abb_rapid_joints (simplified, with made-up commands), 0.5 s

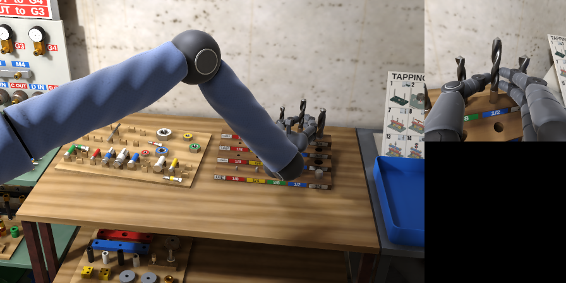R joints 21 107 -122 75 60 -50 -130, 87 -1302 134, 43 -90 2, -90 -43 0, 12, tips 0 -18 176, 15 16 178, -15 16 178. Torso joints 663. Base. Camera -827 -118 967, 64 -56 -53, -66 -76 1
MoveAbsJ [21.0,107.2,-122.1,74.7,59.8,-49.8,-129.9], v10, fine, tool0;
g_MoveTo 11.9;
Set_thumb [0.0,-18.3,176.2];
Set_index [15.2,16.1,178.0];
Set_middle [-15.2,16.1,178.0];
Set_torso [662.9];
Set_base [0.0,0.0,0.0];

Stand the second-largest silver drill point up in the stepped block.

MoveAbsJ [21.0,104.4,-123.9,72.7,60.3,-51.8,-128.8], v60, fine, tool0;
g_MoveTo 0.3;
Set_thumb [0.0,1.6,167.7];
Set_index [15.2,0.3,171.2];
Set_middle [-15.2,0.3,171.2];
